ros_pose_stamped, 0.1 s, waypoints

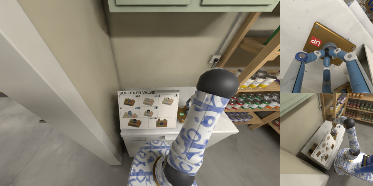R 429 -260 99, -2 1 -100, -20 98 1, 12, tips 0 -13 145, 13 8 146, -12 8 146. Base. Camera 21 149 702, 70 -2 -71, -3 -100 0
pose: {position: {x: 0.4287, y: -0.2597, z: 0.0987}, orientation: {x: 0.099, y: -0.995, z: -0.004, w: 0.009}}
gripper: {position: 0.0123}
thumb: {thumb_x: 0.0000, thumb_y: -0.0130, thumb_z: 0.1449}
index: {index_x: 0.0131, index_y: 0.0076, index_z: 0.1462}
middle: {middle_x: -0.0118, middle_y: 0.0082, middle_z: 0.1457}
base: {forward: 0.0000, left: 0.0000, turn_left: 0.000}

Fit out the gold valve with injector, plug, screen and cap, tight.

pose: {position: {x: 0.4538, y: -0.2498, z: 0.1264}, orientation: {x: 0.098, y: -0.995, z: -0.004, w: 0.005}}
gripper: {position: 0.0520}
thumb: {thumb_x: 0.0000, thumb_y: -0.0356, thumb_z: 0.1463}
index: {index_x: 0.0315, index_y: 0.0178, index_z: 0.1459}
middle: {middle_x: -0.0309, middle_y: 0.0183, middle_z: 0.1461}
base: {forward: 0.0003, left: 0.0000, turn_left: 0.001}
